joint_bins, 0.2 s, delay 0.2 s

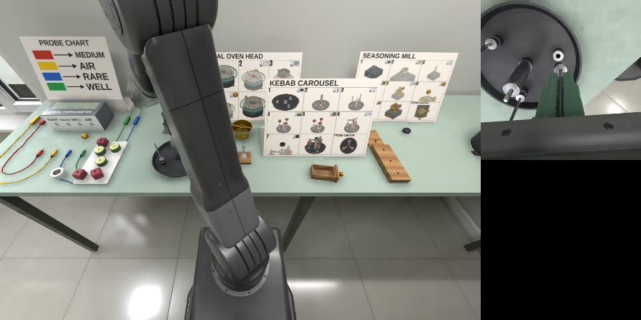R joints -38 26 100 0 55 83, 420 197 985, 0 -1 -100, -70 -71 1, 5. Torso joints 469. Base. Head 0 50. Camera -92 2 1506, 64 0 -77, 0 -100 0

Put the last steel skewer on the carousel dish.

128 129 128 128 128 128 0 128 128 128 128 128 128
